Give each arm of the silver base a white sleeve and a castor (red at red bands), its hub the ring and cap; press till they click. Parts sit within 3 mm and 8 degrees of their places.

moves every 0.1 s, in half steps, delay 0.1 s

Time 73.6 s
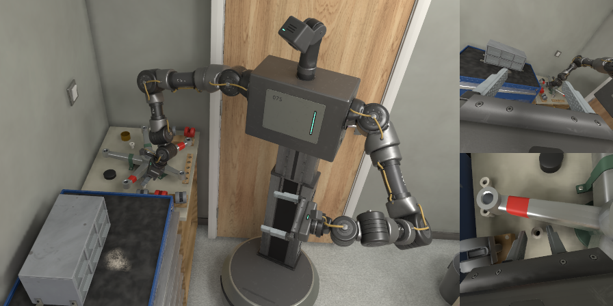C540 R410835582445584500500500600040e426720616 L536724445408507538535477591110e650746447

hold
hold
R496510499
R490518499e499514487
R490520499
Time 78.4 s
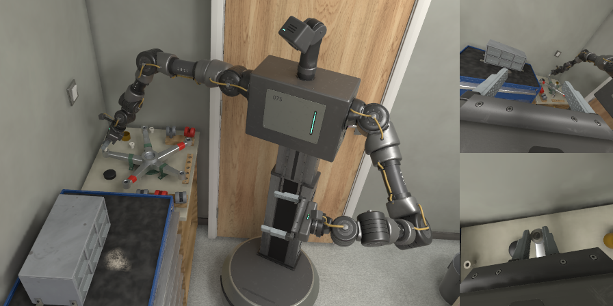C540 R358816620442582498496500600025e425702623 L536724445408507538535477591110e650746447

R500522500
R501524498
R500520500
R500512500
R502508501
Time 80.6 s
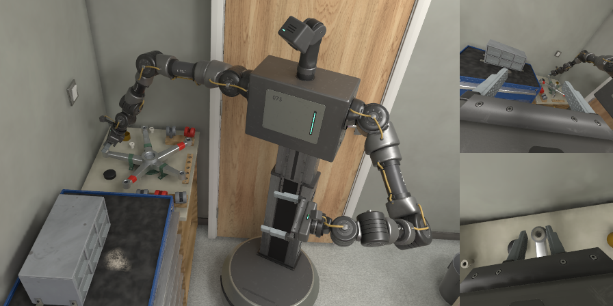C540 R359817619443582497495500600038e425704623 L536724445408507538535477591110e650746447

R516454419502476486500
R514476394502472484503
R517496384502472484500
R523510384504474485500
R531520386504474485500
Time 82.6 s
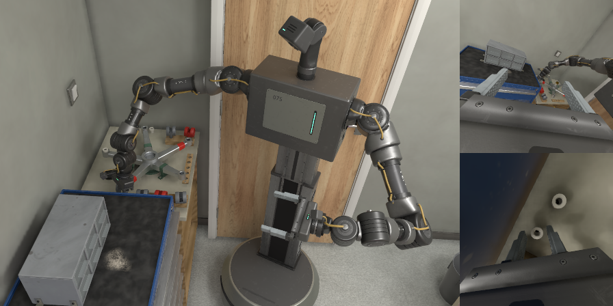C540 R391836554483597486435500576041e423724603 L536724445408507538535477591110e650746447

R500508500
R500516500
R500518500
R499512498
R501506498
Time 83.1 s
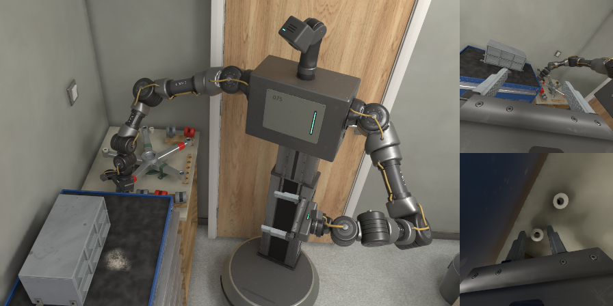C540 R390839553483597486435500576041e423726602 L536724445408507538535477591110e650746447

hold
hold
R499500502500500500460
hold
hold
hold
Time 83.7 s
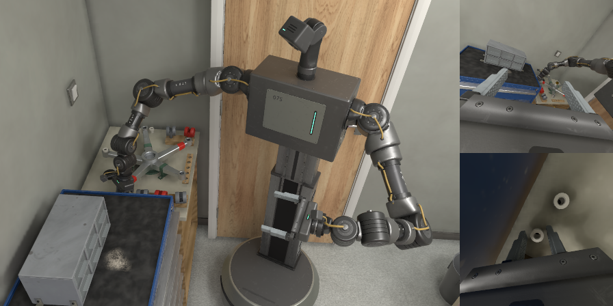C540 R391839553483597486435500576032e423727602 L536724445408507538535477591110e650746447

hold
hold
R502496501
R502486501
R501470502
R498452506500502500500
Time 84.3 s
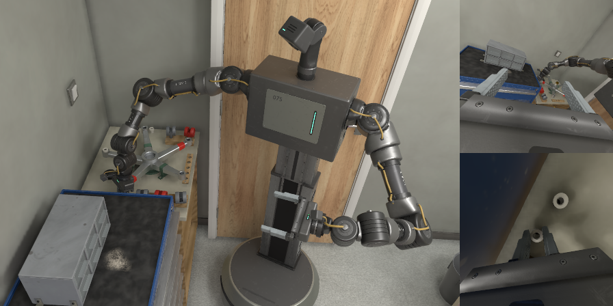C540 R391837553483597486435500576024e423726602 L536724445408507538535477591110e650746447

R487436517500506500500
R471426529500508500500
R460418541500512500500
R460416547501514498500
R485424546501516498500
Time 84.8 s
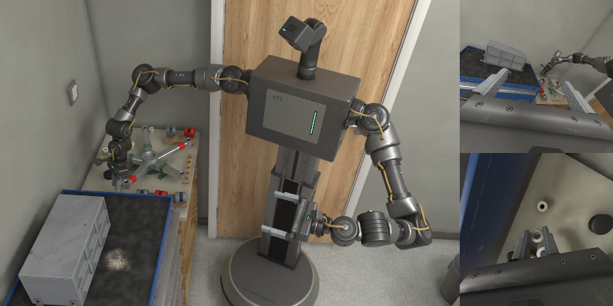C540 R385820560482597487441500581024e422714609 L536724445408507538535477591110e650746447

R523438537500520500500
R556468524500520500500
R564498507500514500500
R554518498500508500500
R530524496500506500500
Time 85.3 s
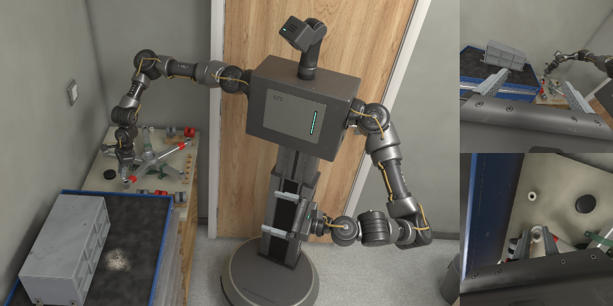C540 R393811566480597490453500588024e423703617 L537724445408507538535477591110e650746447

R513518497
R504510499
hold
hold
hold
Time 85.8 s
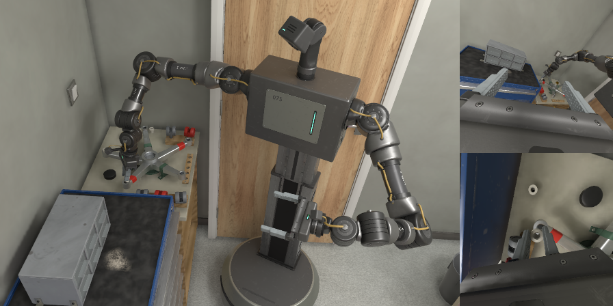C540 R396814566480597490454500589024e423704617 L536724445408507538535477591110e650746447

R495502505
R488504507
R487508509
R492508506
R497510503
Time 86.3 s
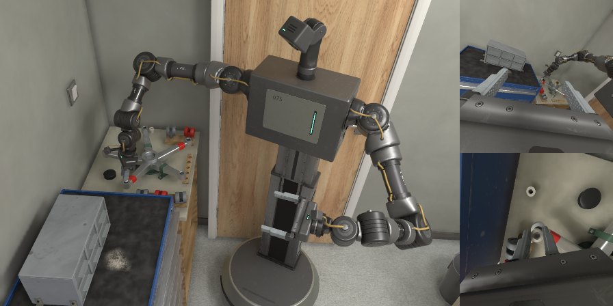C540 R394815567480597490454500589024e423705617 L536724445408507538535477591110e650746447

R498510499
R500514500
R500520500
R500524500
R500524500
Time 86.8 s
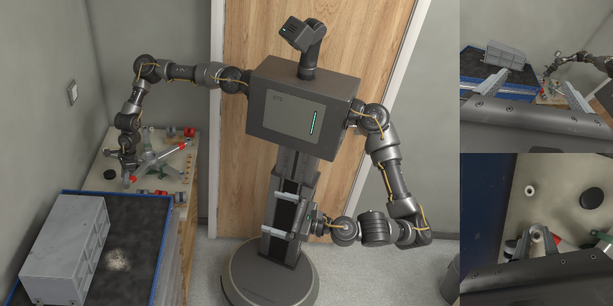C540 R394819567480597490454500589024e423707616 L536724445408507538535477591110e650746447

R500518500
R500512500
R500504500
R500502500
hold
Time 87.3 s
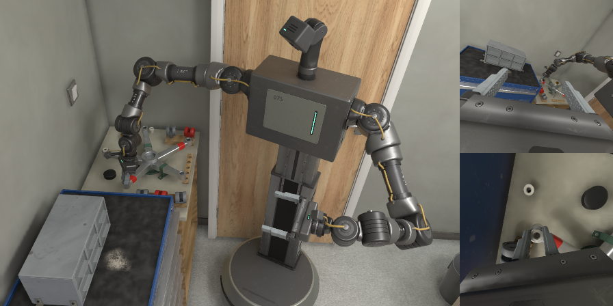C540 R394822567479597490454500589024e423709615 L537724445408507538535477591110e650746447

hold
hold
hold
R500502500500500500514
hold
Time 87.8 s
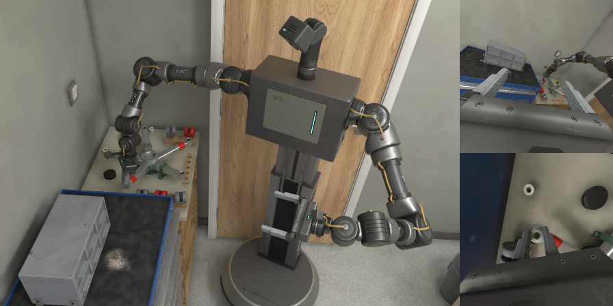C540 R394822567480597490454500589024e423709615 L537724445408507538535477591110e650746447

hold
hold
R502492501
R502482501
R495468496497498503500
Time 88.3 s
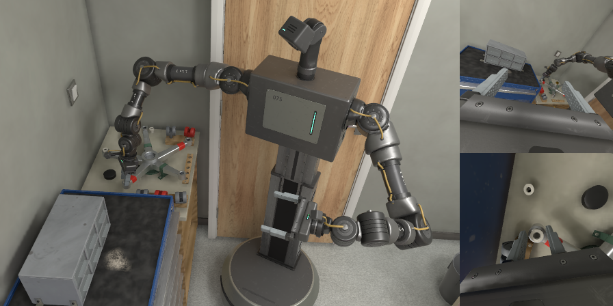C540 R394821567480597490454500589038e423709615 L536724445408507538535477591110e650746447

R478454488496496507500
R455464475492492512500
R430494462491488518500
R420532458488486520500
R426564461489488518500
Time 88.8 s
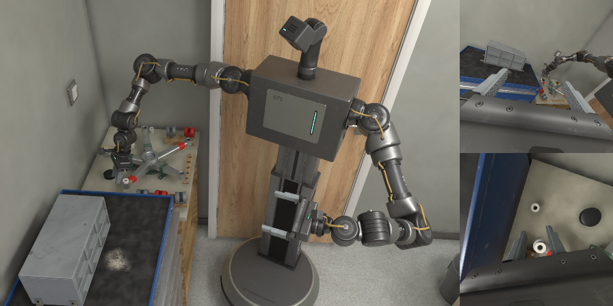C540 R384816562471594483449500586038e423706616 L537724445408507538535477591110e650746447

R441580472490490514500
R460580479493492511500
R475564487496496507500
R488546492
R497526497
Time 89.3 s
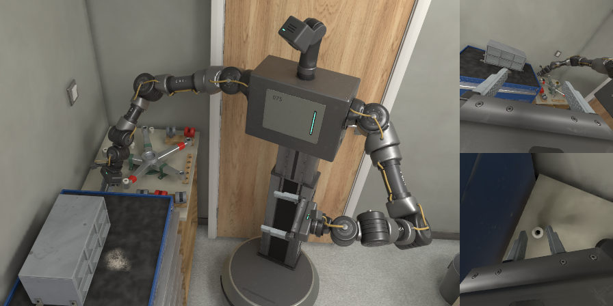C540 R372833556464590475443500582038e423723607 L536724445408507538535477591110e650746447

R500512500
hold
hold
hold
R499508498
R497518497
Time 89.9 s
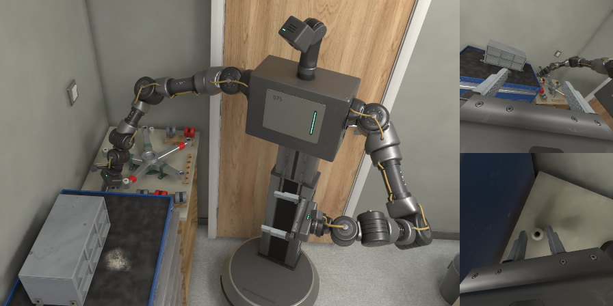C540 R372835555464590475443500582038e424726606 L536724445408507538535477591110e650746447

R497520497
R498514499
hold
R500500500
hold
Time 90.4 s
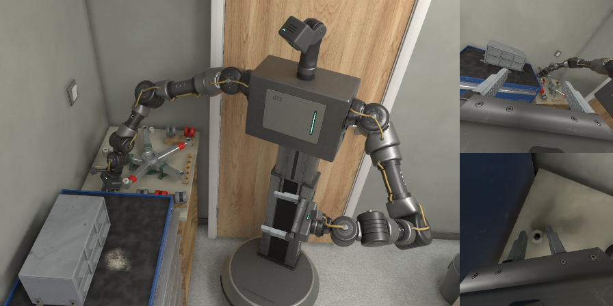C540 R371839555464590475443500582038e424729604 L536724445408507538535477591110e650746447

R500500500500500500462
R500500500
hold
hold
hold
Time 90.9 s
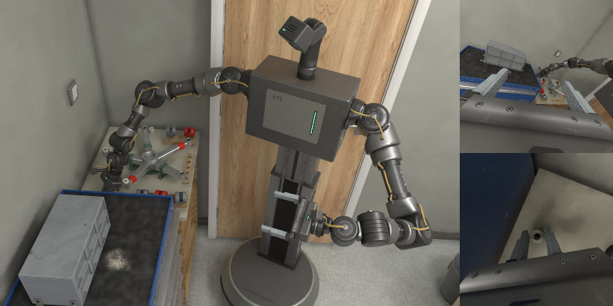C540 R371839555464590475443500582026e424729604 L536724445408507538535477591110e650746447

hold
R502494501
R503484503
R506468508
R512448516500504500500
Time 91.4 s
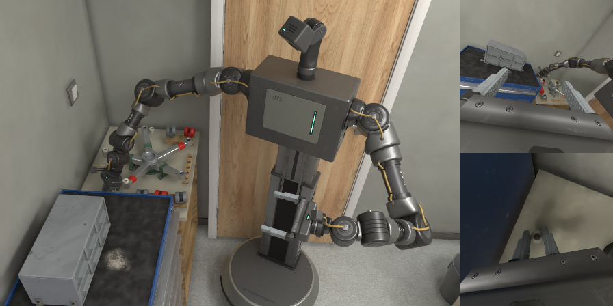C540 R371837555464590475443500582025e424728604 L536724445408507538535477591110e650746447

R517436536500510500500
R522436564500518500500
R526446588500524500500
R526456601498526499500
R525466606498526499500
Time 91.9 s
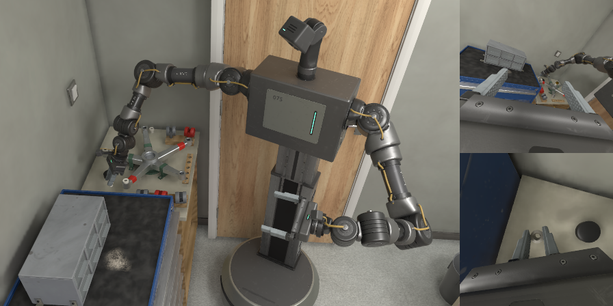C540 R376822569460590480455500589025e423712615 L536724445408507538535477591110e650746447

R522474608500526500500
R524478610500528500500
R524480608501528498500
R524480610501528498500e511452522
R524482610500528500500
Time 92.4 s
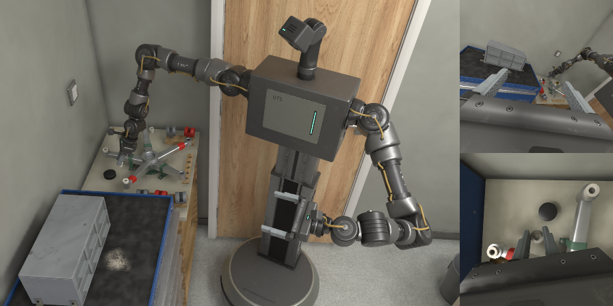C540 R382816596458590490477500597025e425696623 L536724445408507538535477591110e650746447

R524486610500528500500
R523488612502528501500
R522490610502528501500
R524490610500528500500
R524492610500530500500
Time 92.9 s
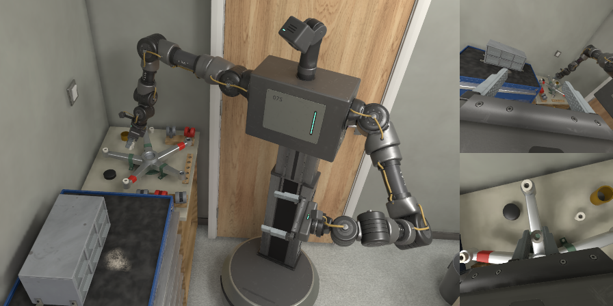C540 R388813624456590501501500600025e427688626 L536724445408507538535477591110e650746447

R524494610500530500500
R524498610500528500500
R525500613500528500500
R522504601502526501500
R521506591502524501500
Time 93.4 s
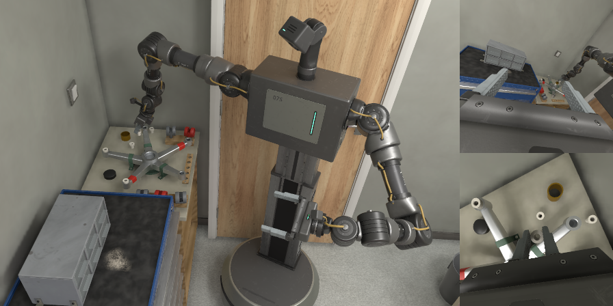C540 R394812651458590511526500597025e427688627 L536724445408507538535477591110e650746447

R516508571500518500500
R512508547500512500500
R506506524
hold
hold
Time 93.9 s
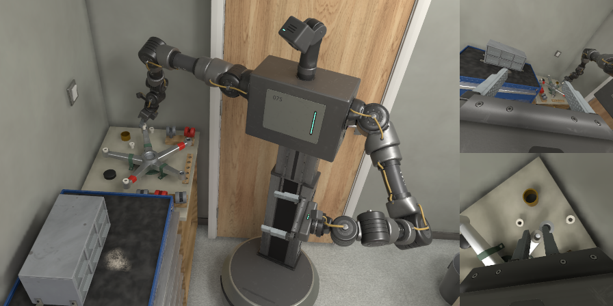C540 R397814665459590516537500593025e427694627 L536724445408507538535477591110e650746447

hold
R499500510
R498502522
R497504526
R498506524
R497506518
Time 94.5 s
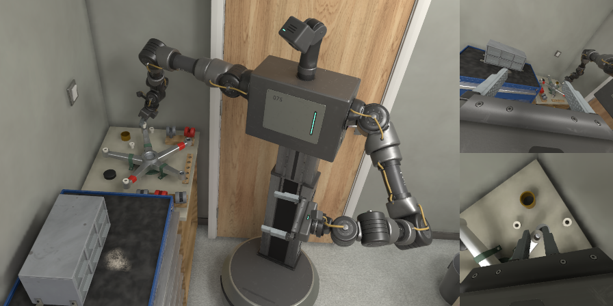C540 R397814668459590516537500593025e427696627 L536724445408507538535477591110e650746447

R498506514
R500508506
R501510502
R500514500
R500520500
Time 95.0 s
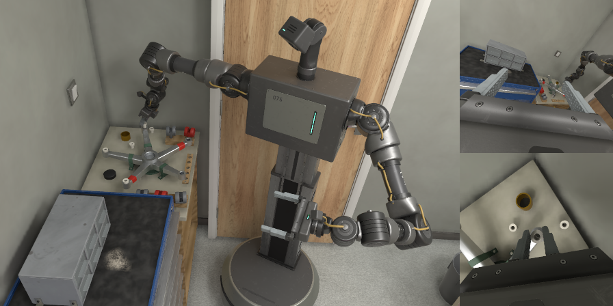C540 R396816671459590516537500593025e427700628 L536724445408507538535477591110e650746447

R500524500
R500524500
R500518500
R502514501
R500506500
